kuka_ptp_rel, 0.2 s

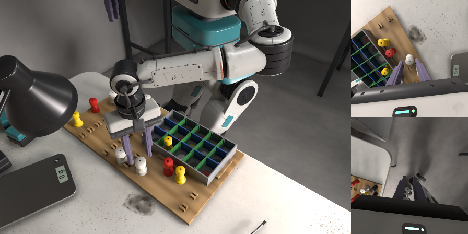R joints 90 69 -72 133 -77 103 -58, 319 -269 210, 0 0 -100, -84 -54 0, 24. L joints 93 58 -101 87 92 -81 -63, 498 370 89, -1 0 -100, 100 -3 -1, 42. Torso joints 306. Base. Camera 637 828 669, -36 -64 -68, -87 49 -1

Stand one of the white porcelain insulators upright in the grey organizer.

R: PTP_REL {A1 0.10, A2 -0.03, A3 0.07, A4 -0.04, A5 0.13, A6 0.10, A7 0.02}
L: PTP_REL {A1 -0.37, A2 -0.09, A3 0.14, A4 -0.19, A5 -0.16, A6 0.19, A7 -0.06}
SET_torso({t1 -0.8})
